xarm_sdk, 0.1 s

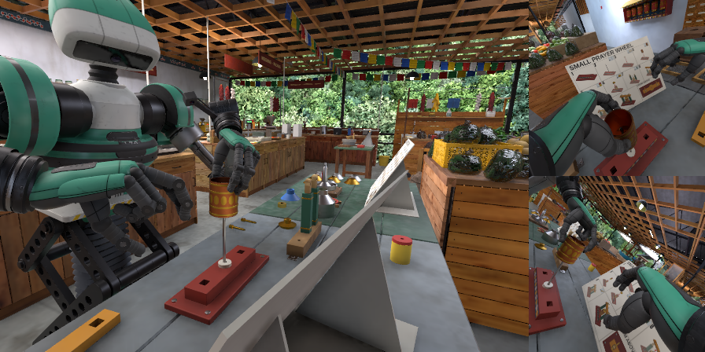R 461 -240 196, 37 45 -81, 52 62 59, 56, tips 15 12 124, 24 82 125, 6 83 125, -10 40 66, -21 39 60. L 433 -36 209, -2 -44 -90, -93 34 -14, 52, tips 16 -11 125, 23 -78 125, 6 -77 126, -10 -43 56, -22 -42 51. Base. Camera 730 -495 336, -41 89 -19, 91 42 1
right.set_servo_cartesian([460.5, -240.5, 196.4, 144.1, -0.4, 140.1])
right.set_gripper_position(496)
right.move_thumb(15.1, 11.5, 124.2)
right.move_index(23.7, 82.4, 125.4)
right.move_middle(6.0, 82.6, 125.1)
right.move_ring(-9.6, 40.4, 66.2)
right.move_little(-21.4, 39.2, 59.6)
left.set_servo_cartesian([432.6, -36.5, 208.7, -171.1, -24.5, -113.7])
left.set_gripper_position(461)
left.move_thumb(15.9, -10.6, 124.7)
left.move_index(23.5, -77.8, 125.5)
left.move_middle(5.8, -77.5, 125.5)
left.move_ring(-10.2, -42.8, 55.6)
left.move_little(-22.0, -42.0, 50.8)
base.move(0.0, 0.0, 0.0)

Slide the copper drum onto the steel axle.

right.set_servo_cartesian([460.5, -240.5, 196.5, 144.1, -0.4, 140.1])
right.set_gripper_position(500)
right.move_thumb(15.2, 10.7, 124.2)
right.move_index(23.7, 82.8, 125.4)
right.move_middle(6.0, 82.8, 125.1)
right.move_ring(-9.7, 40.5, 66.3)
right.move_little(-21.2, 39.2, 60.1)
left.set_servo_cartesian([430.7, -37.2, 169.3, -171.3, -24.0, -113.6])
left.set_gripper_position(330)
left.move_thumb(16.7, -26.6, 123.0)
left.move_index(22.7, -70.4, 124.5)
left.move_middle(6.5, -70.1, 123.5)
left.move_ring(-10.6, -42.3, 56.1)
left.move_little(-21.6, -42.0, 50.9)
base.move(0.0, -0.2, 0.0)
